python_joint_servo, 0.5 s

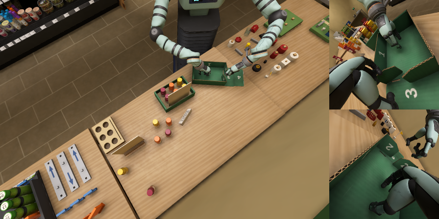R joints 68 31 -62 80 97 -62 -8, 523 14 15, 0 0 -100, 22 98 0, 25, tips 14 12 105, 14 63 105, 5 37 62. L joints 59 54 -47 86 110 -71 -15, 558 179 68, 0 0 -100, -39 92 0, 28, tips 13 -11 91, 13 -68 91, 5 -36 63. Torso joints 220. Base. Camera 1104 -210 956, -32 -6 -95, 0 100 -6
right.servo_j([1.179, 0.541, -1.076, 1.390, 1.690, -1.083, -0.140])
right.gripper.move(0.025)
right.move_thumb(0.014, 0.012, 0.105)
right.move_index(0.014, 0.063, 0.105)
right.move_middle(0.005, 0.037, 0.062)
left.servo_j([1.025, 0.943, -0.815, 1.504, 1.925, -1.232, -0.255])
left.gripper.move(0.028)
left.move_thumb(0.013, -0.011, 0.091)
left.move_index(0.013, -0.068, 0.091)
left.move_middle(0.005, -0.036, 0.063)
torso.move(0.220)
base.move(0.000, 0.000, 0.000)

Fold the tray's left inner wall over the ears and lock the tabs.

right.servo_j([1.165, 0.531, -1.083, 1.367, 1.682, -1.077, -0.161])
right.gripper.move(0.034)
right.move_thumb(0.012, 0.006, 0.105)
right.move_index(0.013, 0.070, 0.106)
left.servo_j([1.004, 0.932, -0.693, 1.089, 2.462, -1.726, -0.917])
left.gripper.move(0.029)
left.move_thumb(0.014, -0.011, 0.091)
torso.move(0.219)
